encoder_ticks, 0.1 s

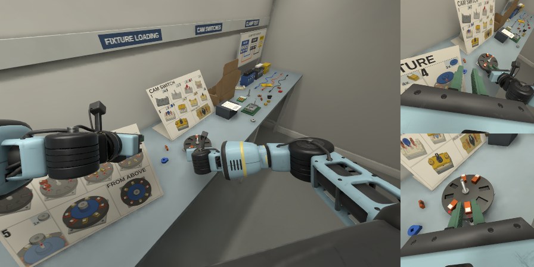R joints 82 24 -99 89 11 -70 -83, 616 -114 57, 83 -9 -55, -11 -99 0, 20. L joints 118 42 -107 129 37 -64 -93, 502 106 265, 79 -25 -56, -30 -95 0, 20. Torso joints 499. Base. Head -12 40. Camera 122 -18 573, 75 -16 -64, -21 -98 0
2979,2317,926,3063,2173,1254,1101,20,3388,2528,830,3515,2475,1317,992,20,499,0,0,2048,1911,2502

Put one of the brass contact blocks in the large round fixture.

2983,2319,928,3068,2177,1250,1098,28,3389,2522,832,3515,2485,1301,1000,20,499,0,0,2048,1912,2502
